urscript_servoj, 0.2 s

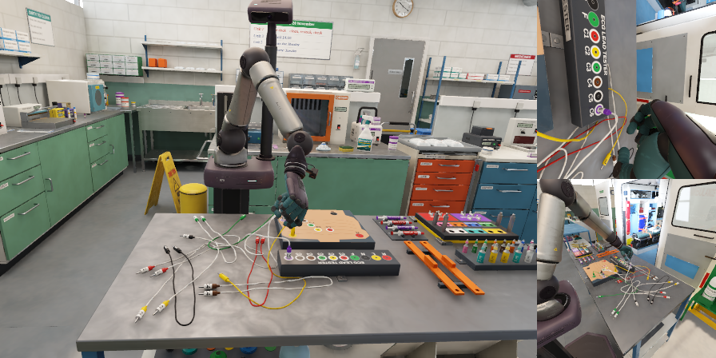R joints -25 32 3 98 -60 34 29, 584 150 130, 13 -61 -78, 85 48 -22, 11, tips 18 28 106, 17 66 108, 6 44 73, -10 39 64, -22 40 57. Torso joints 699. Base. Camera 1384 43 506, -95 9 -30, 7 100 5
servoj([-0.4420, 0.5616, 0.0500, 1.7033, -1.0460, 0.5947, 0.4984])
rq_move(225)
set_thumb([0.018, 0.028, 0.106])
set_index([0.017, 0.066, 0.108])
set_middle([0.006, 0.044, 0.073])
set_ring([-0.010, 0.039, 0.064])
set_little([-0.022, 0.040, 0.057])
set_torso([0.699])
set_base([0.000, 0.000, 0.0000])

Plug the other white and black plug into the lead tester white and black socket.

servoj([-0.2165, 0.5279, 0.2237, 1.7027, -0.8007, 0.5680, 0.1318])
rq_move(224)
set_middle([0.006, 0.044, 0.074])
set_ring([-0.010, 0.039, 0.065])
set_little([-0.022, 0.040, 0.058])
set_base([0.000, 0.000, -0.0001])
